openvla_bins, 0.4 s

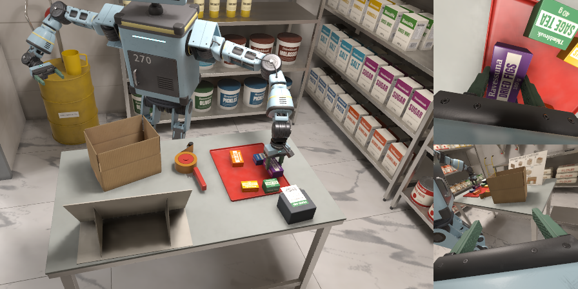R -855 -339 1796, 74 56 -37, -65 43 -63, 96. L 269 101 1632, -6 79 61, -95 15 -28, 54. Base. Camera 1124, 6 -79 -61

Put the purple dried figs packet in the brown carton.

128 128 128 128 128 128 222 75 76 88 130 121 125 98 128 128 128
